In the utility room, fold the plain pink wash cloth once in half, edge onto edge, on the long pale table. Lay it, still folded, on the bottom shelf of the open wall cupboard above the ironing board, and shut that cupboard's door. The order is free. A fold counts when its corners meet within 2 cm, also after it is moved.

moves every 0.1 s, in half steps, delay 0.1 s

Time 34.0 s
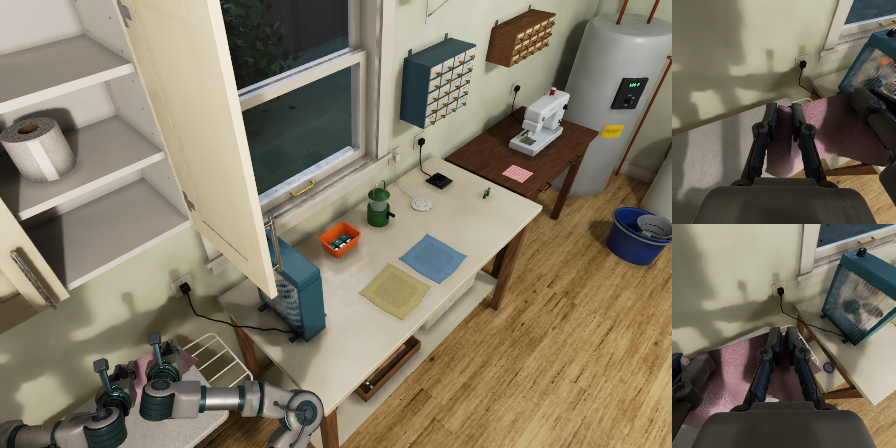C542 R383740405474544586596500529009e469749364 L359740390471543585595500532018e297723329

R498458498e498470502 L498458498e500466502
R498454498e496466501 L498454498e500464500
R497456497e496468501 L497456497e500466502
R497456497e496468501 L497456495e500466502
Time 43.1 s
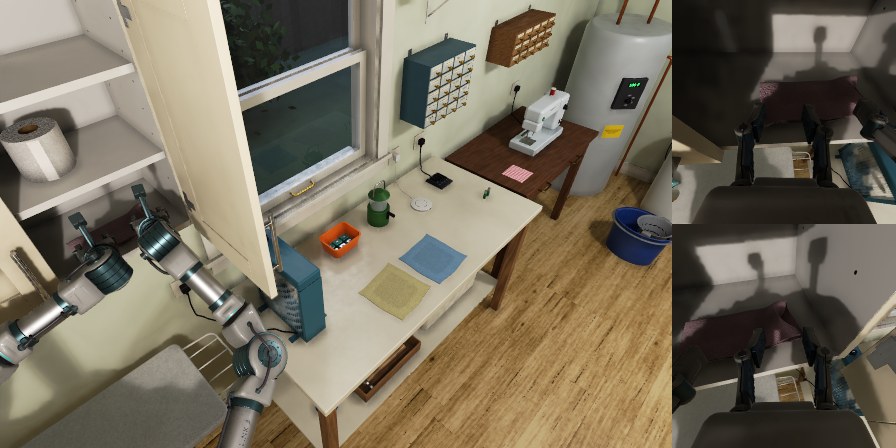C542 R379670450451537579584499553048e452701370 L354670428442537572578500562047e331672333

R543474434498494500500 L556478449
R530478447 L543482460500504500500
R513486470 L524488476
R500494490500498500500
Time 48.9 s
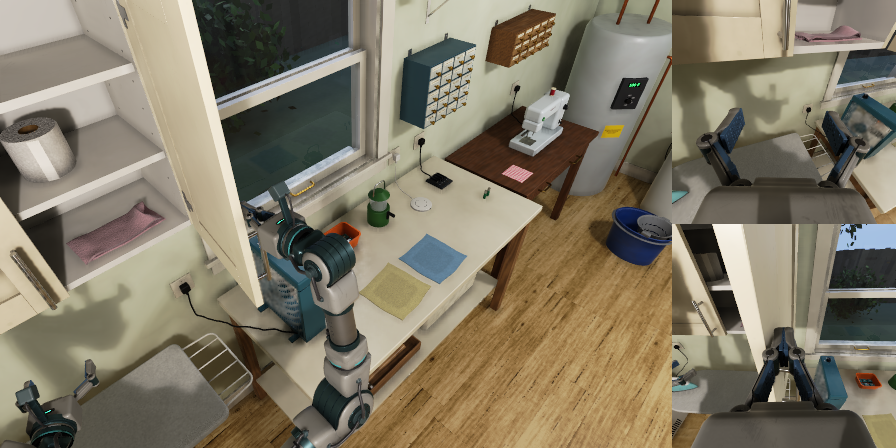C542 R450628403427508568568500573000e495699345 L356693361461515591592500540096e309643305

R407496445500504500500
R402496450500504500500
R397496455500504500500
R395496465500504500500
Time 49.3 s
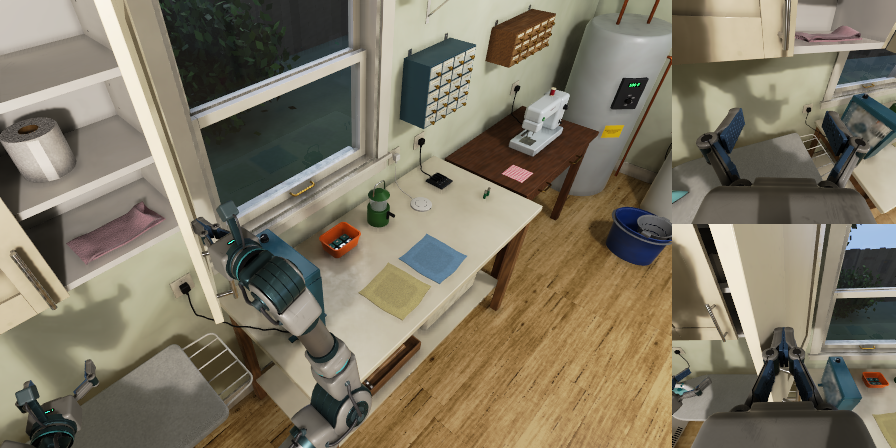C542 R431628393430508571571500571000e493698346 L356693361461515591592500540096e309643305

R391496472500504498500
R390498480500504498500
R390496487500504500500
R390496497500504500500
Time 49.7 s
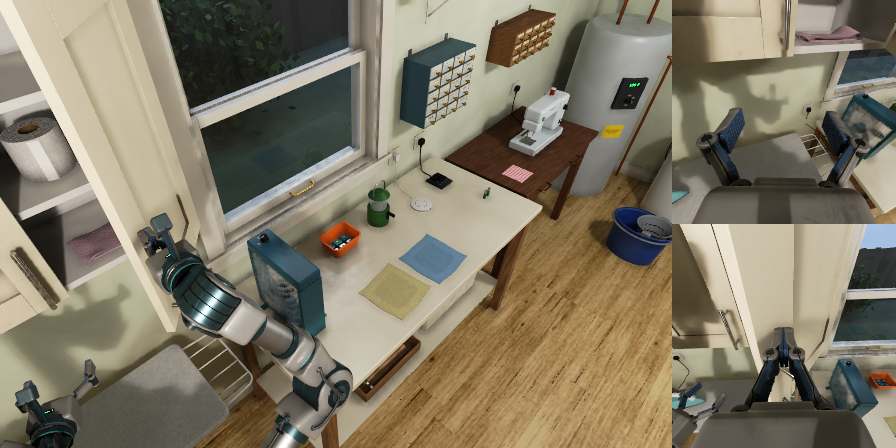C542 R409628388432509573573500568000e484691352 L356693361461515591592500540096e309643305

R392498505500504500500
R395496512502504500500
R400496519502504500500
R407498523500504500500
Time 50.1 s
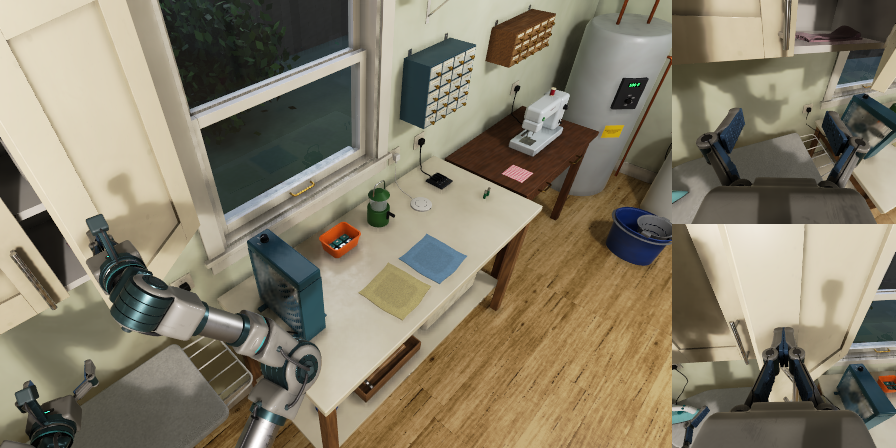C542 R386628390435509576576500565000e469684359 L355693361461515591592500540096e309643305

R417498525500504500500
R429496528502504502500
R434496531502504502500
R443498529500504500500
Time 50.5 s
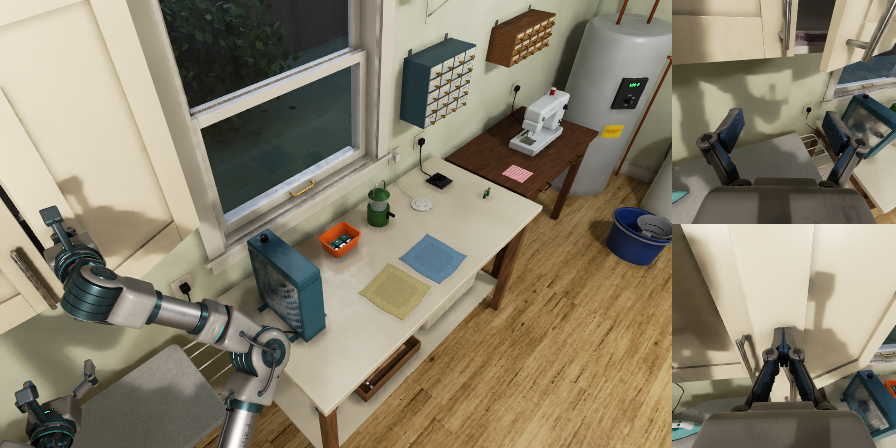C542 R368628396437509577578500563000e455681363 L355693361461515591592500540096e309643305

R453498527
R462496523502502500500
R464496523
R464498523500502500500
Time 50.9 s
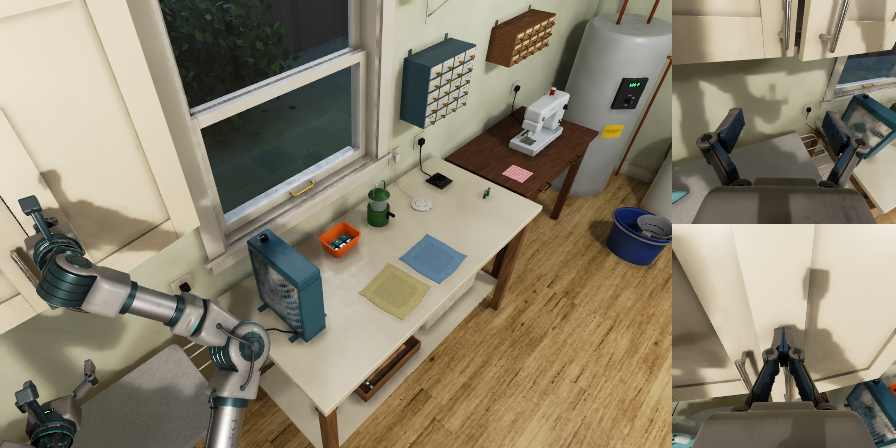C542 R357628403439509579579500561000e446679364 L355693361461515591592500540096e310643305

R466498523500504500500
R474496517
hold
hold
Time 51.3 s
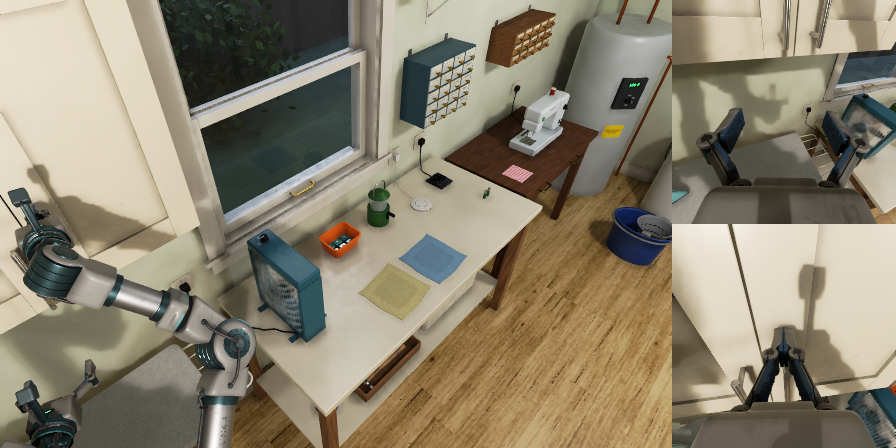C542 R351628409441509580580500560000e439678364 L356693361461515591592500540096e310643305

R501496494
hold
hold
R514502481500500500517
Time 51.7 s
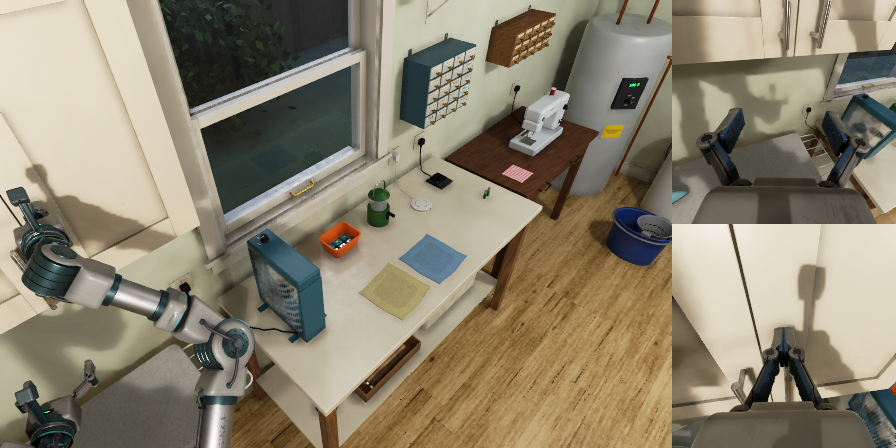C542 R351628409441509580580500560000e439678364 L356693361461515591592500540096e310643305

R535508462498502500538
R549512451497502497500
R555512446497502497540
R555512444497504497529
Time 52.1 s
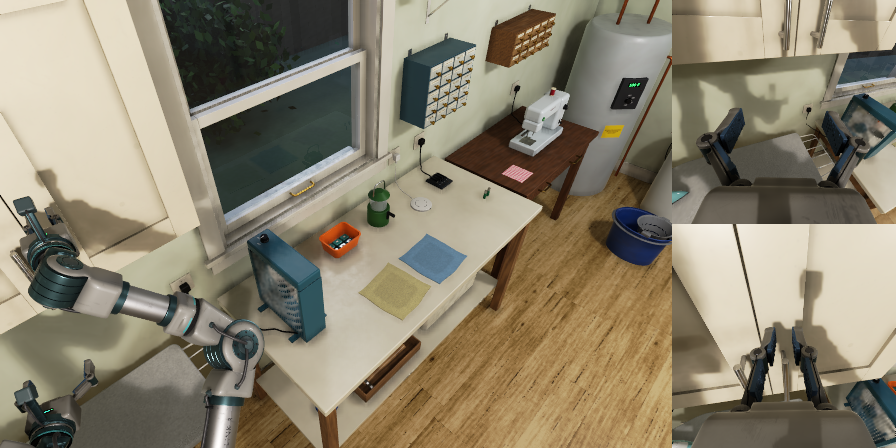C542 R357630403441510580581500559031e445679364 L355693361461515591592500540096e310643305

R555512444497504497531
R553514444495504497500
R551514445495502497529
R545510452497502497500
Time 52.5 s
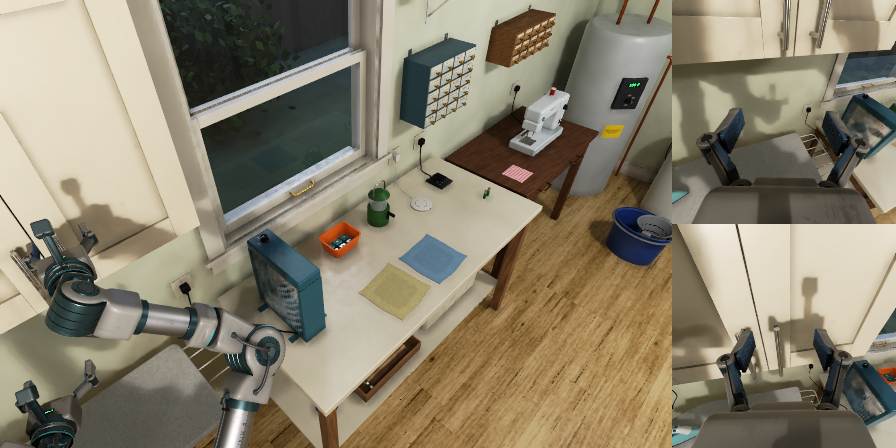C542 R369633392444513582582500557082e455680362 L356693361461515591592500540096e310643305

R537506461497502497500
R520502476
hold
hold
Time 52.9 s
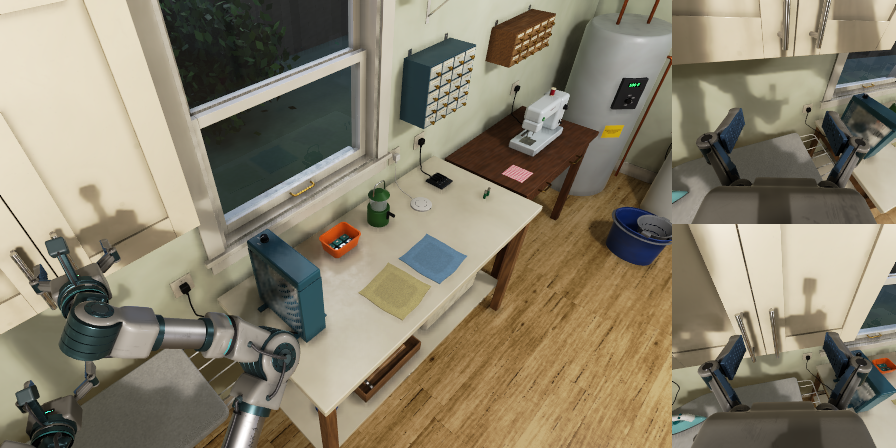C542 R377635384445515582583500556096e461680360 L356693361461515591592500540096e309643305

hold
hold
hold
hold
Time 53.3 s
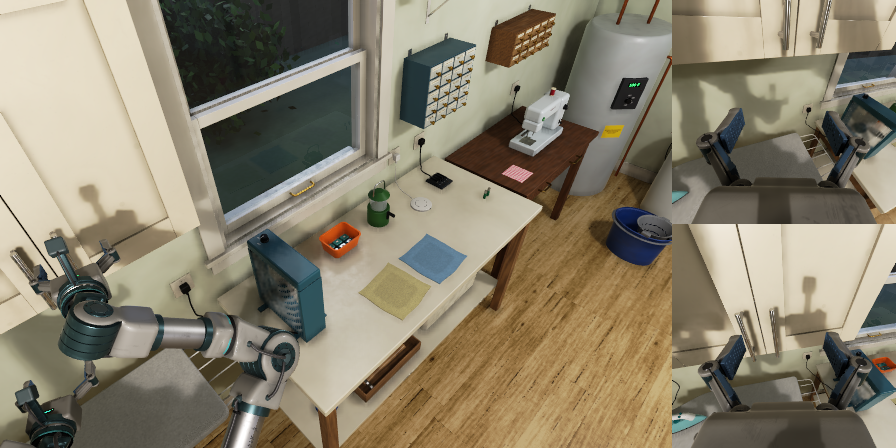C542 R377635384445515582583500556096e461680360 L355693361461515591592500540096e309643305

hold
hold
hold
hold
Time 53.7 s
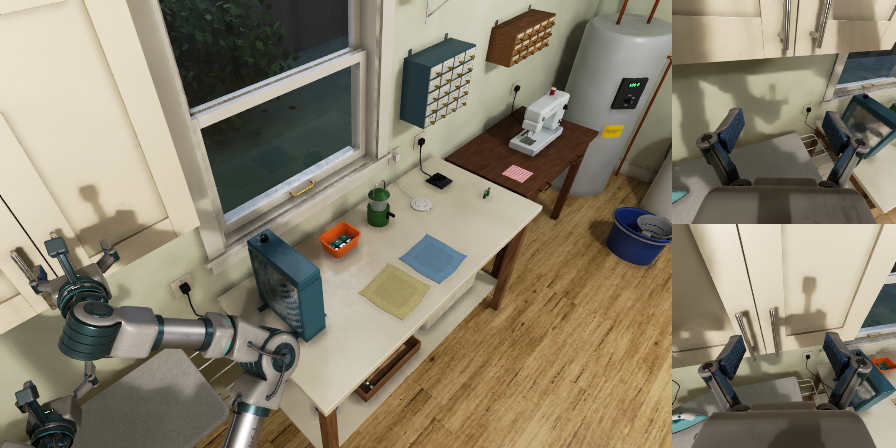C542 R377635384445515582583500556096e461680360 L356693361461515591592500540096e309643305

hold
hold
hold
hold
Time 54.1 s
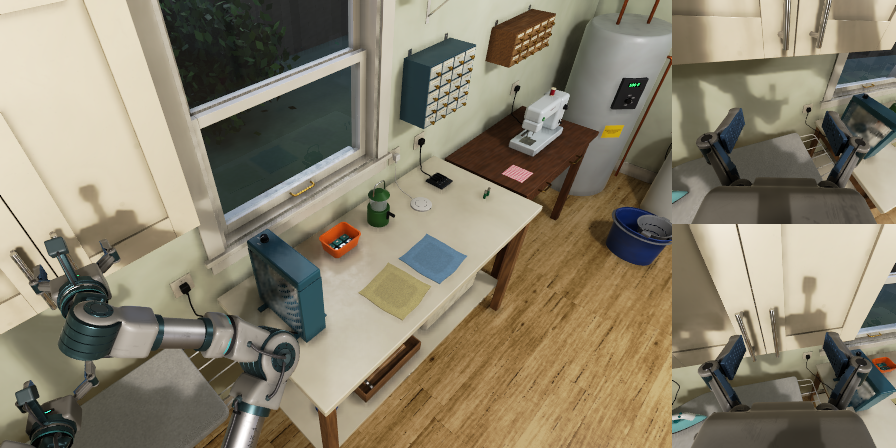C542 R377635384445515582583500556096e461680360 L356693361461515591592500540096e309643305

hold
hold
hold
hold
hold
hold
R497498495
done
